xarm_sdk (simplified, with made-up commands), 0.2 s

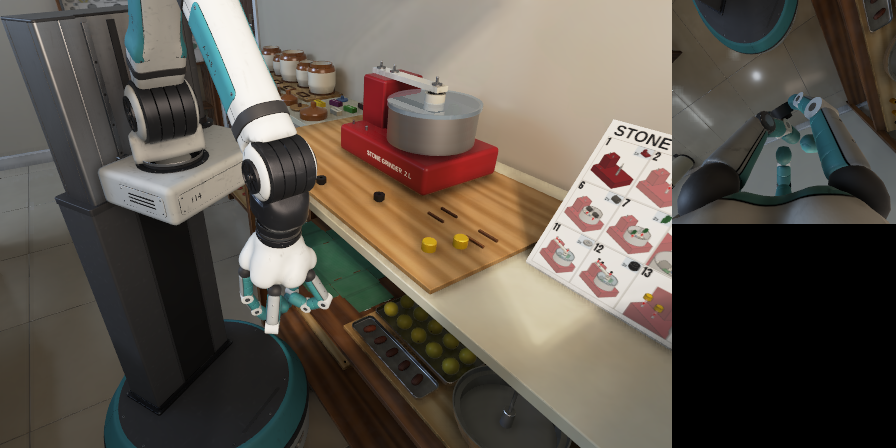R 440 -172 894, -15 8 -99, 90 -41 -17, 32, tips 0 18 123, 19 -5 151, 16 22 108, -16 22 108, -19 -4 151. Base. Camera 755 -560 1347, -41 75 -53, 88 48 0
arm.set_servo_cartesian([439.6, -172.2, 894.2, -170.1, -0.3, 65.5])
arm.set_gripper_position(170)
arm.move_thumb(0.0, 17.6, 123.4)
arm.move_index(19.4, -5.0, 151.2)
arm.move_middle(15.8, 22.0, 108.4)
arm.move_ring(-16.1, 21.5, 108.3)
arm.move_little(-19.2, -4.2, 150.9)
base.move(0.0, 0.0, 0.0)

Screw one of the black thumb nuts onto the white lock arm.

arm.set_servo_cartesian([439.7, -172.3, 915.4, -170.1, -0.3, 65.5])
arm.set_gripper_position(168)
arm.move_thumb(0.0, 17.2, 123.2)
arm.move_index(9.8, -3.9, 147.4)
arm.move_middle(16.4, 22.4, 108.4)
arm.move_ring(-16.1, 21.7, 108.2)
arm.move_little(-9.3, -3.2, 147.0)
